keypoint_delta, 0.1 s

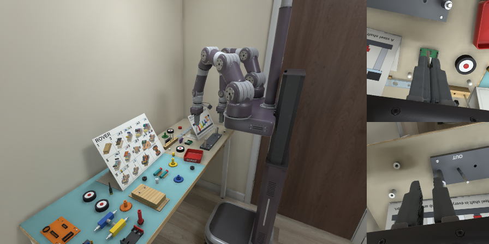R 297 557 1372, 0 100 0, -50 0 -87, 18. L 90 512 1215, -1 100 0, -50 -1 -87, 5. Base. Camera 684, 0 38 92, 100 1 0

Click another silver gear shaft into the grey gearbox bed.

R500500500 L551502506504501503499501495 B500500500
